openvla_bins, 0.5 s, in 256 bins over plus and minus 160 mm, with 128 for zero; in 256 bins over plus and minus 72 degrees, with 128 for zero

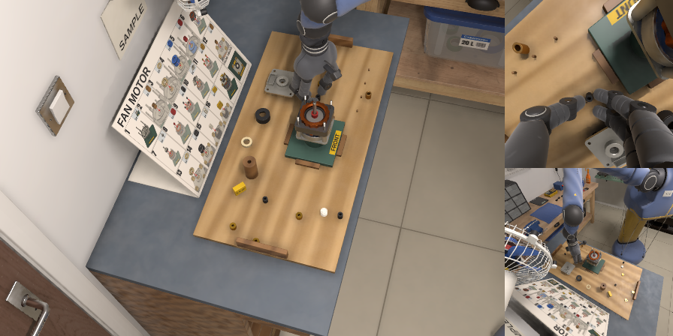R 164 -194 1585, 10 49 87, -83 52 -19, 12, tips 0 -17 177, 15 17 178, -15 17 178. Base. Camera 1330, -10 -49 -87

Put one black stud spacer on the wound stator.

128 128 128 128 128 128 3 128 130 128 128 127 128 128 123 128 128 128 128
